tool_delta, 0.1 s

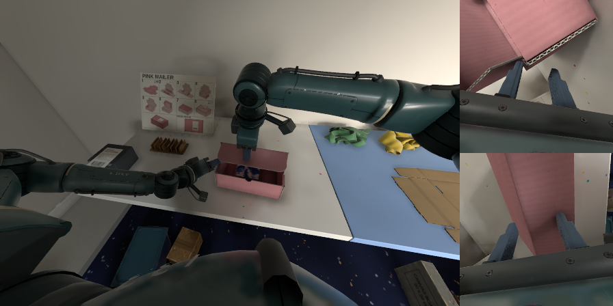R 56 296 354, 7 95 30, -21 30 -93, 60. L -54 421 409, 58 35 73, -67 72 18, 41. Base. Head 13 42. Camera 495, 0 67 74, 100 0 0

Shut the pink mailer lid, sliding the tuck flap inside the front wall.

R500500501 L503506503499500501499 B500500500
